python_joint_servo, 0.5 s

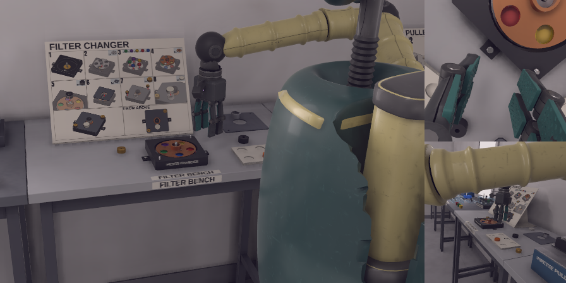R joints 109 38 74 114 102 81 -29, 652 -67 74, 0 0 -100, 97 22 0, 46. Torso joints 480. Base. Camera -641 756 717, 76 -50 -41, -53 -85 4
arm.servo_j([1.900, 0.657, 1.295, 1.995, 1.779, 1.405, -0.512])
arm.gripper.move(0.046)
torso.move(0.480)
base.move(0.000, 0.000, 0.000)

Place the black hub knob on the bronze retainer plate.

arm.servo_j([1.893, 0.852, 1.300, 2.045, 1.747, 1.453, -1.332])
base.move(0.000, 0.000, -0.001)
